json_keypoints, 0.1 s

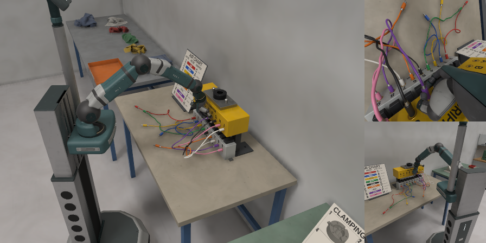R 674 254 1010, 64 -33 -69, -33 69 -64, 1, tips 18 35 106, 19 57 107, 6 45 63. Base. Camera 516 -1315 2060, 0 83 -56, 100 0 -1
{"arm": {"points": [597.0, 293.8, 1093.0, 677.9, 246.6, 1017.2, 670.8, 261.4, 1003.5], "thumb": [18.1, 34.7, 105.8], "index": [18.8, 57.5, 107.4], "middle": [6.4, 44.8, 62.7]}, "base": [0.0, 0.0, 0.000]}

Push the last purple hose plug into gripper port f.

{"arm": {"points": [599.0, 294.7, 1093.7, 679.9, 247.9, 1017.7, 673.3, 261.7, 1004.8], "thumb": [20.6, 54.5, 94.2], "index": [22.8, 38.4, 93.4], "middle": [6.4, 44.9, 62.6]}, "base": [0.2, 0.0, 0.000]}
